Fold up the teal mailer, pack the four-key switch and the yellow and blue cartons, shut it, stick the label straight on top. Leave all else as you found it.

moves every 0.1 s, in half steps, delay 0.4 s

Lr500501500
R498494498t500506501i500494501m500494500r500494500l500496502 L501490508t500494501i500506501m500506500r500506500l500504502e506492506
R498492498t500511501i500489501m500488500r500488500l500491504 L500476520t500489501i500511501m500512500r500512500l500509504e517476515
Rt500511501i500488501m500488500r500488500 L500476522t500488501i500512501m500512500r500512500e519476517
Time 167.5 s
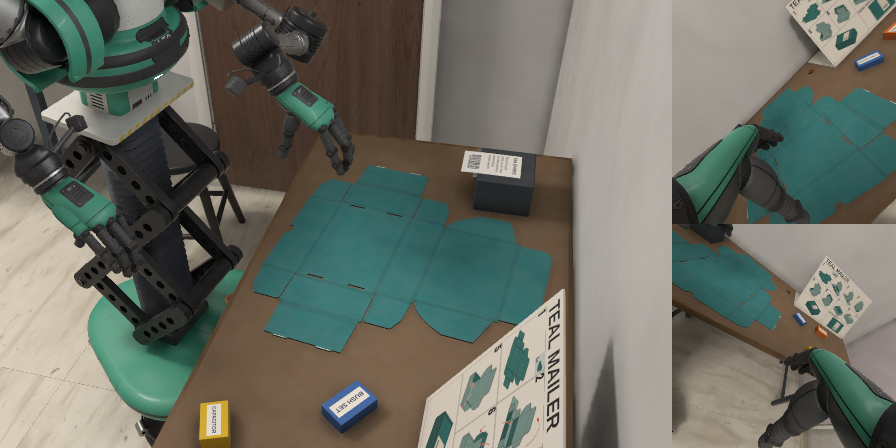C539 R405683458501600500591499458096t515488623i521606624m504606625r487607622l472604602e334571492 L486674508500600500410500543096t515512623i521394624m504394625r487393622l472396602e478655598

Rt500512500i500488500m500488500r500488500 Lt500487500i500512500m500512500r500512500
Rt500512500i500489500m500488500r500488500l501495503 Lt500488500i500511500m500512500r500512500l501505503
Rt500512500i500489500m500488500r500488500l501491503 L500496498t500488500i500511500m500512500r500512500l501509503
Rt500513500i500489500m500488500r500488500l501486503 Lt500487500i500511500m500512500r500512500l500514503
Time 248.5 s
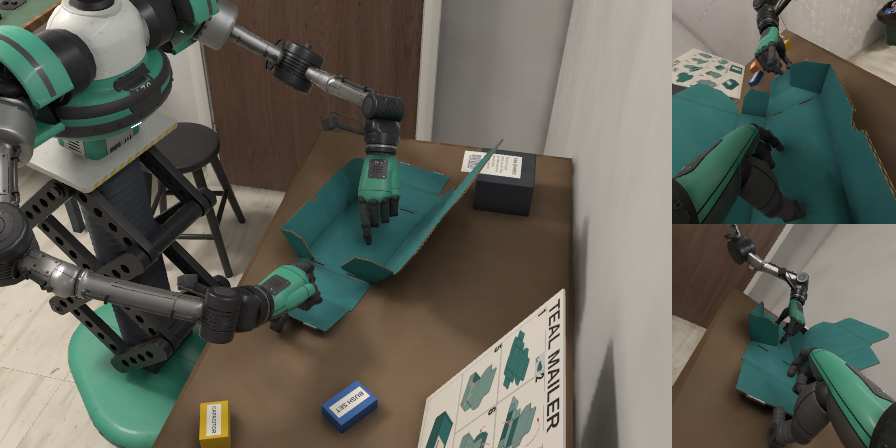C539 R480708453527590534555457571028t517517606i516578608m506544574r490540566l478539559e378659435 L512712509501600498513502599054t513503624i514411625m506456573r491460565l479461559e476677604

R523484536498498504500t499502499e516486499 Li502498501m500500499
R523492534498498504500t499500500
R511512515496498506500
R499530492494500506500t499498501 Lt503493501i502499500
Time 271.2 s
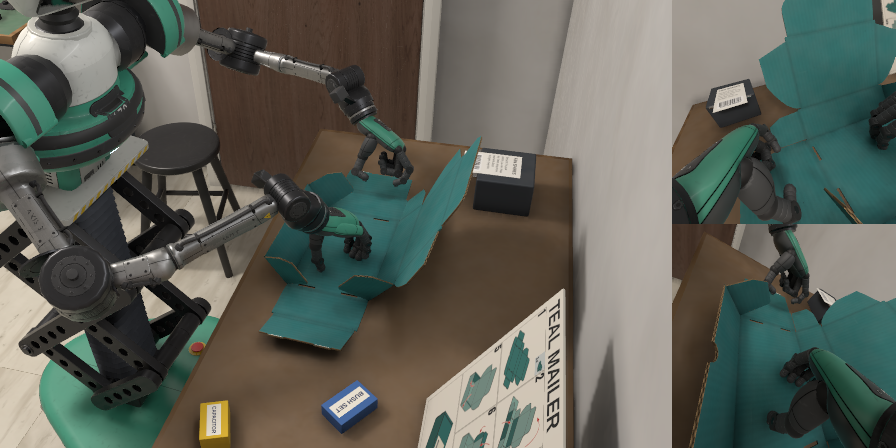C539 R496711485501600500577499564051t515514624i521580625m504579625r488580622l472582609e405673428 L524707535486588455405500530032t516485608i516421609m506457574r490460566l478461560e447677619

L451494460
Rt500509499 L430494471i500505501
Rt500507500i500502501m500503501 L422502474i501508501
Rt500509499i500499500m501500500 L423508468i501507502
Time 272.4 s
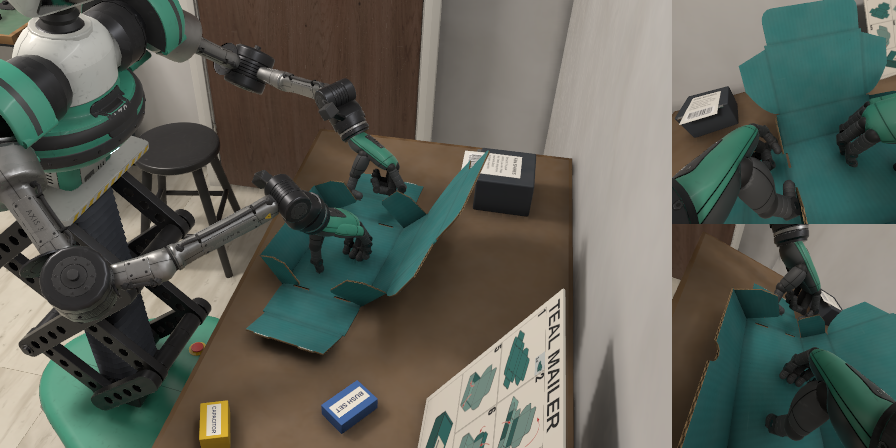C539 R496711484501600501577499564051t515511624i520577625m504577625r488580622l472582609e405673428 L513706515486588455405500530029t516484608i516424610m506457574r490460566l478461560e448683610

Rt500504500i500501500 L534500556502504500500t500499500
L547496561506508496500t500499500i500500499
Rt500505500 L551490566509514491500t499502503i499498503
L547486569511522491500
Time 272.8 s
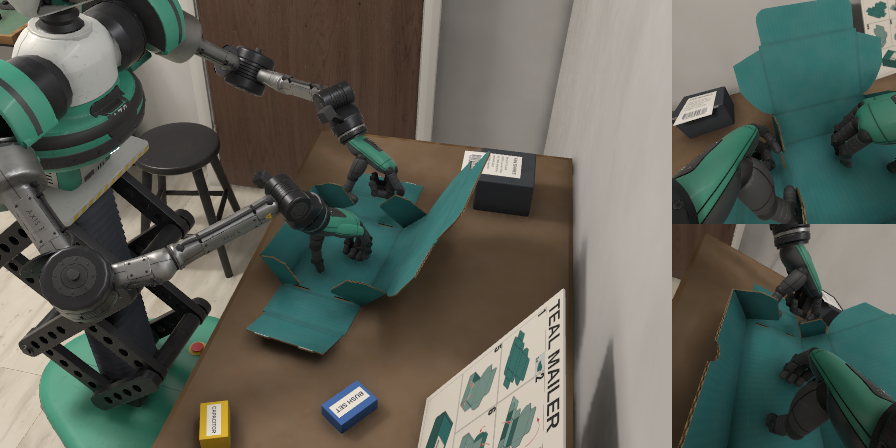C539 R496711484501600500577499564051t515511624i520577625m504577625r488580622l472582609e405673428 L513706518486588455405500530033t516487609i516421610m506457574r490460566l478461560e446681615

Rt500506500i501500501 L535488558511528489500t500502503
L517494537507532487500
L502498520505534490500
L497498512503534490500
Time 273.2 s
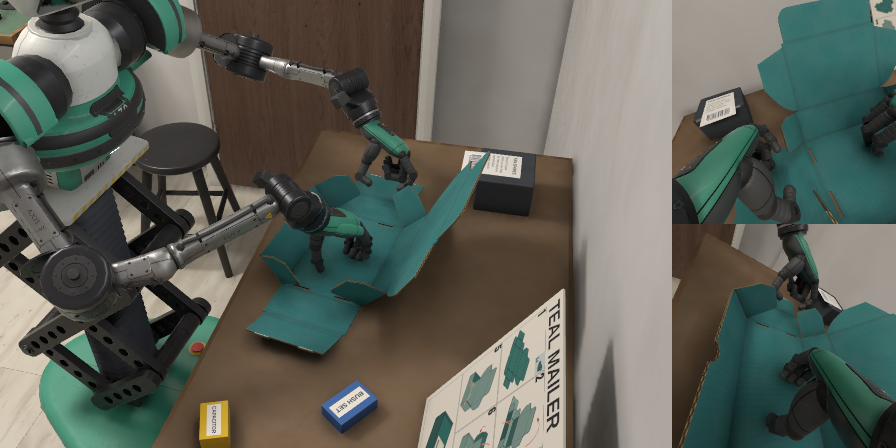C539 R496711484501600500577499564051t515511624i520577624m504577624r488580622l472582609e405673428 L522705532487591461407503538034t515487610i515419611m506457574r490460566l478461560e447675620

L495500510503534490500
L495500510503536490500
L495500508503536490500
L495500508503536490500
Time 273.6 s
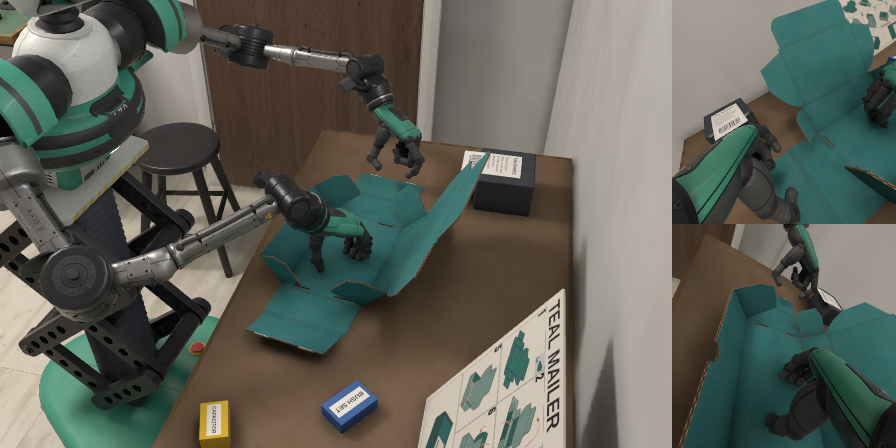C539 R496711484501600501577499564051t515511624i521576625m504578625r488580622l472582609e405673428 L524703540486594469419508559036t515488612i515419613m506457574r490460566l478461560e448672622

L495500508503536490500
L495500508501536490500
L495500508501536490500
L495500510503534490500
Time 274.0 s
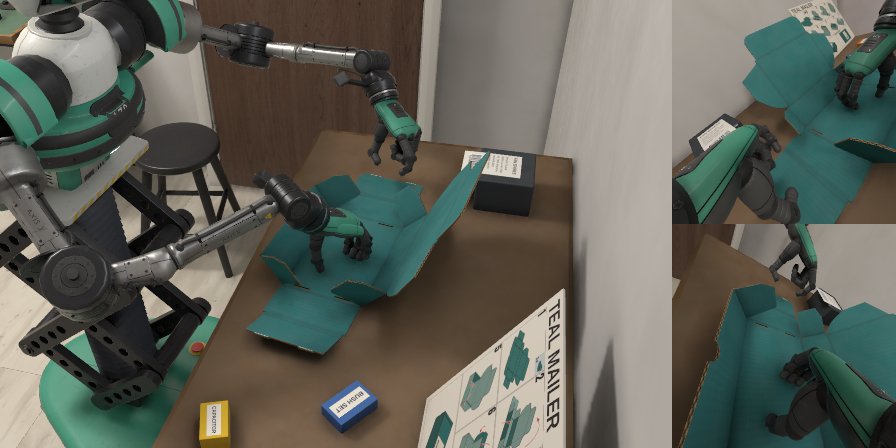C539 R496711484501600501577499564051t515511624i521576625m504578625r488580622l472582609e405673428 L523702542487596475438512578036t515488612i515419613m506457574r490460566l478461560e449672622

Rt500505500 L495498510503534490500
L495500510503536492500
L495500510503536490500
L495500508503536490500
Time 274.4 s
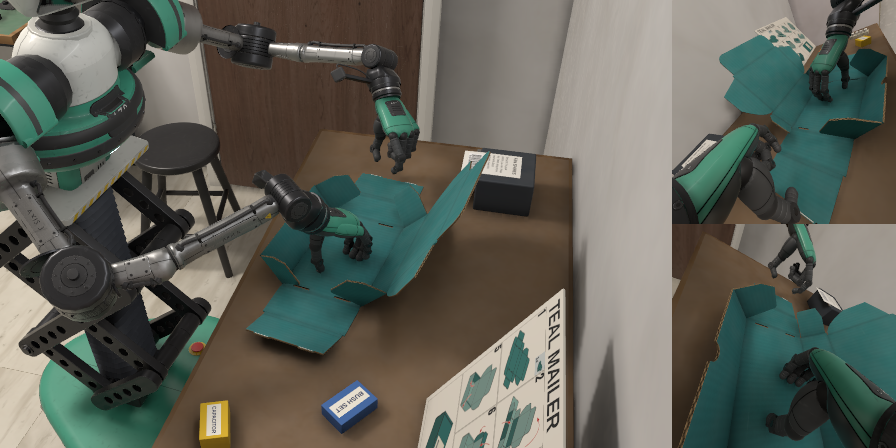C539 R496711484501600501577499564051t515511624i521576625m504578625r488580622l472582609e405673428 L521702544489597479462515591036t515488612i515419613m506457574r490460566l478461560e450672620

L497500508504528494500
L500500504502514498500
L502502500
hold
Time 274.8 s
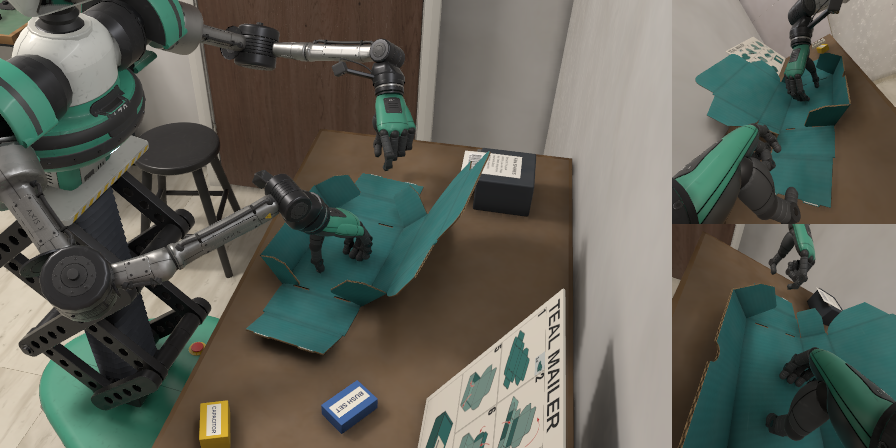C539 R496711484501600501577499564051t515511624i521576625m504578625r488580622l472582609e405673428 L519701547492598484489515598036t515488612i515419613m506457574r490460566l478461560e452671618

hold
hold
hold
L504504500
hold
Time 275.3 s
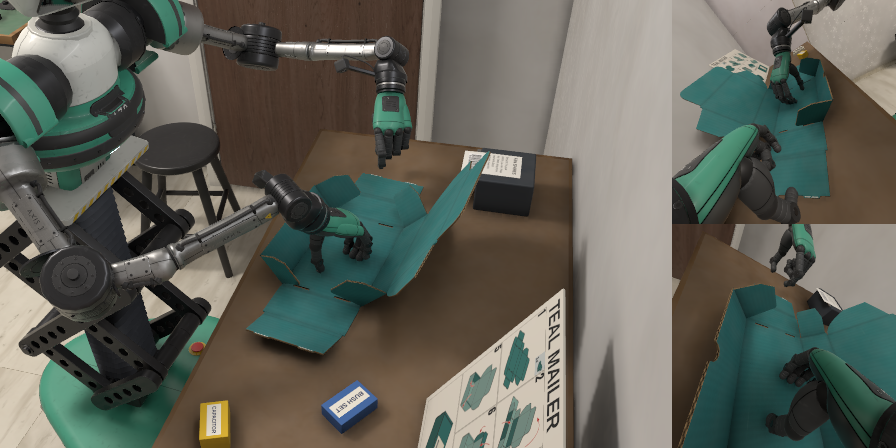C539 R496711484501600501577499564051t515511624i521576625m504578625r488580622l472582609e405673428 L518701548493599486498514599036t515488612i515419613m506457574r490460566l478461560e453671617

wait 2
L512524497504514496500t500496496i501503496
L522546498507530491500t500494499i501506499m500500499r500500499l501500499
L526556498507536489500t500498497i500501497m500499500r500499500l501500500
L524552498507534489500t500498500i500502499m500500499
L516542499506522494500t500491499i501509497m500500498r500500498l500500498
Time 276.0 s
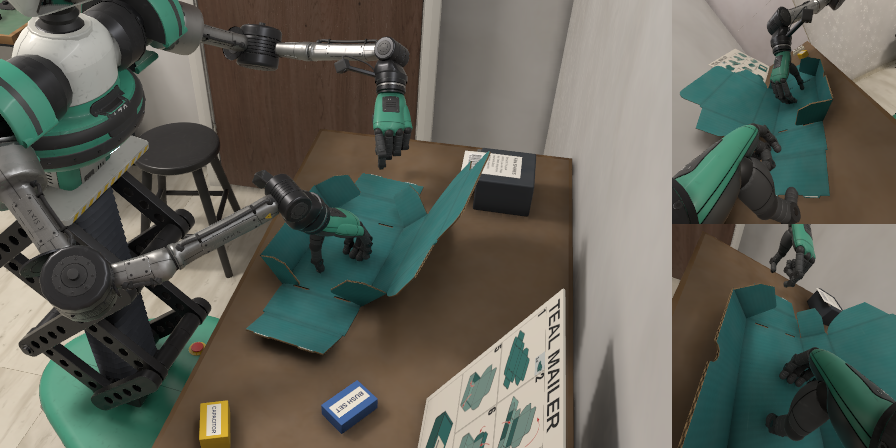C539 R496711484501600501577499564051t515511624i521576625m504578625r488580622l472582609e405673428 L519702548494599486500514599035t515488612i515419613m506457574r490460566l478461560e454671616

L508532499t500500499i500500499m500501500r500501500l499500500
L502528500t501495497i501505497m500500499r500500499l500500499
L502526500t501505498i500495499m500500502r500500501l500500501
L504518500
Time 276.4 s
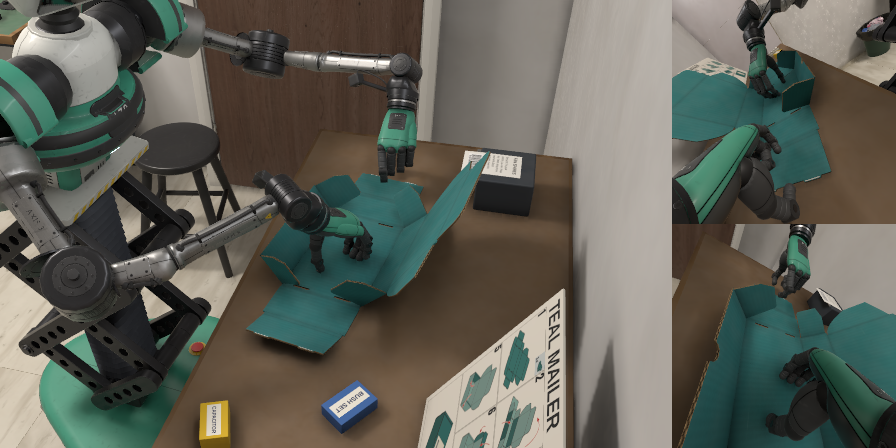C539 R496711484501600501577499564052t515511624i521576625m504578625r488580622l472582609e405673428 L523713548498600492525508597029t515484609i516423609m506456574r490459566l479461560e459671606

Lt500505500m500500501r500500501
hold
L502514502t500505500
Li499498501
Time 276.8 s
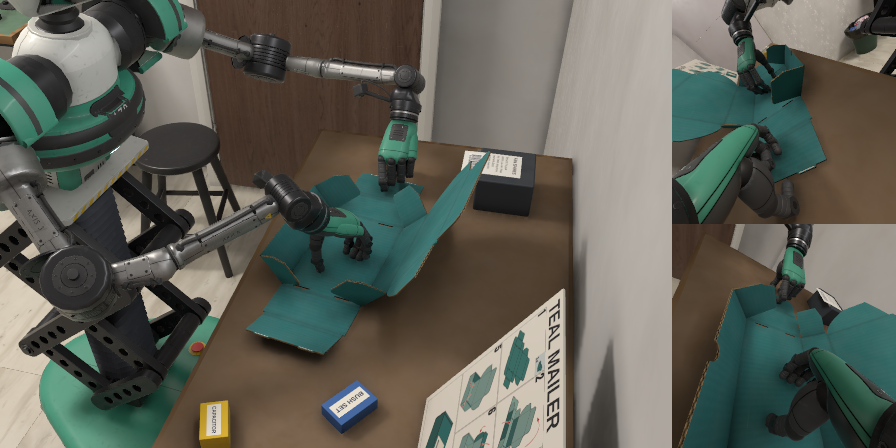C539 R496711484501600501577499564052t515511624i521576625m504578625r488580622l472582609e405673428 L523717548499600493526507596024t516480606i517426607m506457574r490460565l478461559e459672606

L502508498t500505501
Ri500501500 L500506496t500505501
L497504490t500505500
L497506488
Rt500506501i501500501 L497506484
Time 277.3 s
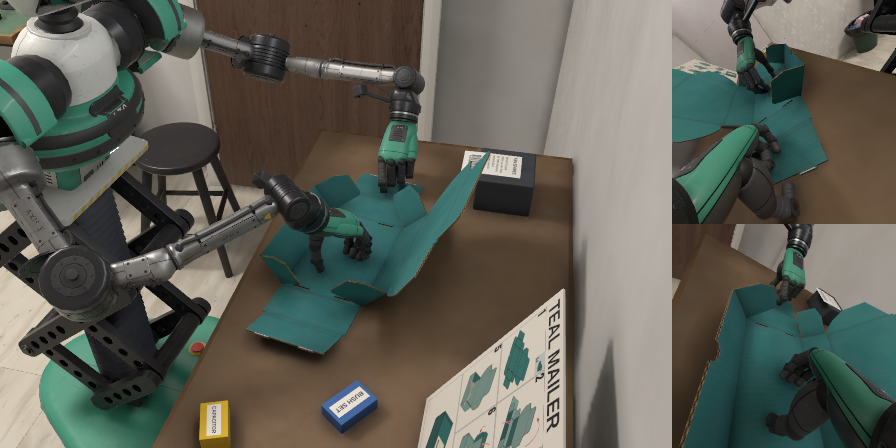C539 R496711484501600501577498563051t515511624i521577625m504578625r488580622l472582609e405673428 L523717547499600493526507596027t516482606i516423607m506457574r490460566l478461559e459672606

L495506484498500502500t501501499i500501499
Rt501507500 L497504490490500505500t501500499
L500502496481500508500t501499499i500501500
L500500496475500508500
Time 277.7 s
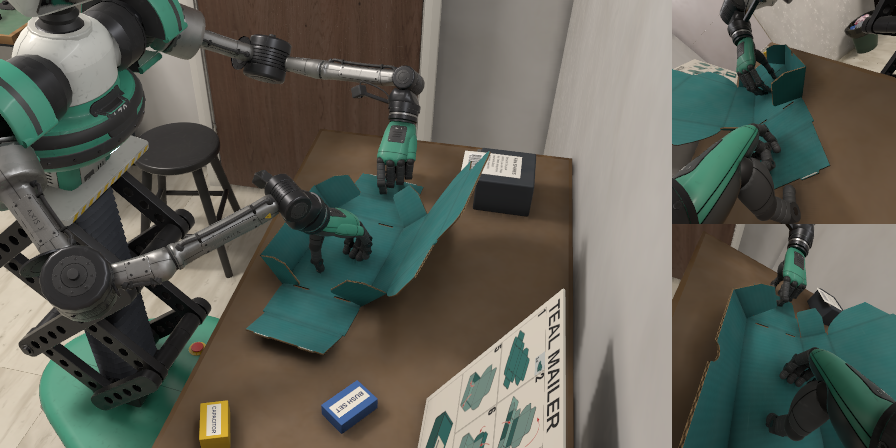C539 R496711484501600500577499564051t515511624i520577624m504578624r488580622l472582609e405673428 L523716546499600493526507596032t515486607i516422608m506457574r490460566l478461559e459673605

L500500494475500508500t501498498e496506500
Rt500507500 L500502494483500507500t501497498
Rt500506500
L497504490494500502500t502497498
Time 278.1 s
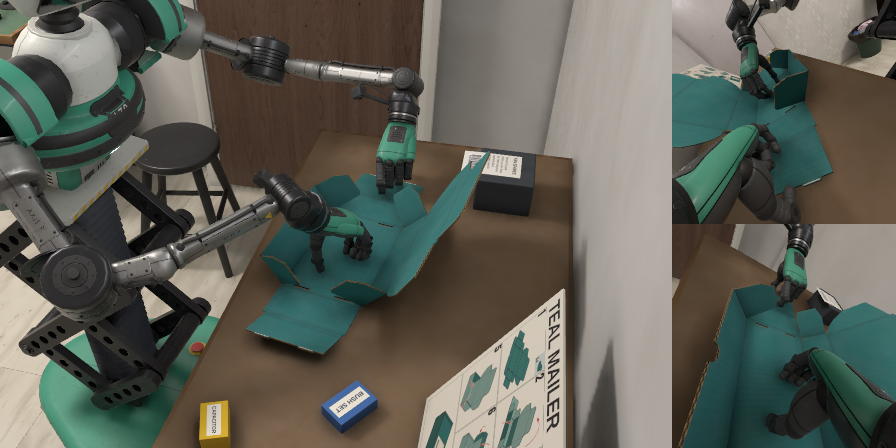C539 R496711485501600501577499564052t515510624i521576625m504578625r488580622l472582609e405673428 L522716544497599485526516595032t515487608i516423607m506457574r490460566l478461559e458674605

Ri500502500 L497500490490500503500t502496498
L497496490486500505500
L497494488486500505500t502496498
Rt501508500i501501501 L497492488486500505500
